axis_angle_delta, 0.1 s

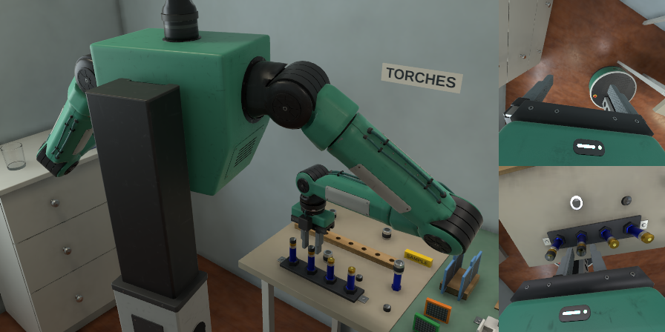R 260 -222 879, 0 0 -100, -25 -97 0, 32. L 453 479 993, 0 0 -100, 0 -100 0, 110. Base. Camera -763 -580 1661, 79 42 -44, 45 -89 -4

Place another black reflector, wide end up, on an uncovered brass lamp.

right position: 0.0 -0.2 1.1; rotation: -0.13 -0.97 -0.21 0.1
left position: 0.0 0.0 0.0; rotation: -0.40 0.92 0.00 0.1
base: 0.0 0.0 0.0
